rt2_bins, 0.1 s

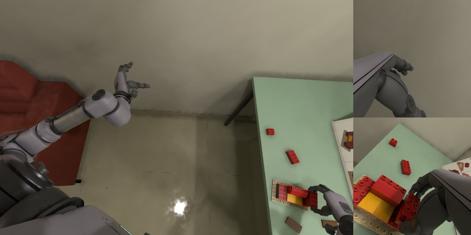R 466 -484 70, -1 2 -100, 96 29 0, 57, tips 14 11 124, 24 83 125, 5 83 125, -12 42 56, -28 40 51. L 462 401 247, 83 -5 -56, -23 -94 -25, 96, tips 15 12 123, 26 -106 124, 5 -106 125, -16 -106 122, -40 -102 103. Base. Camera 206 31 832, 30 20 -93, 56 -83 0

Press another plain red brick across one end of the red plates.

0 128 128 128 128 128 128 143 129 128 127 128 128 128 128 128 128 128 129 128 128 128 128 128 128 128 128 128 128 0 128 128 128 128 128 128 128 128 128 128 128 128 128 128 128 128 128 128
